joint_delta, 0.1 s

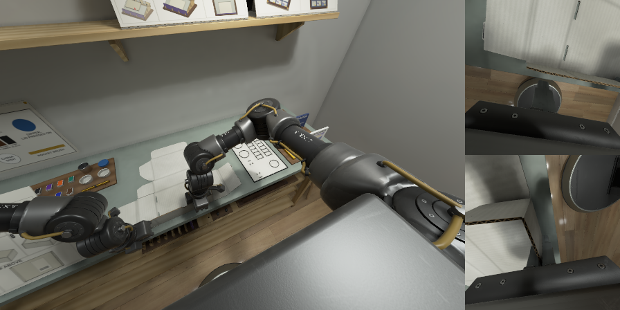R joints 80 9 -107 104 -62 -18 89, 432 -11 22, 7 21 -98, -100 -1 -7, 3. L joints 89 29 -125 130 -54 -35 3, 391 181 34, 21 -13 -97, 1 -99 14, 0. Torso joints 777. Base. Head -25 48. Camera 119 -33 651, 61 -28 -74, -42 -91 0

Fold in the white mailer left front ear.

R488499494482509501486497 L506553520444537569395500 B500500500
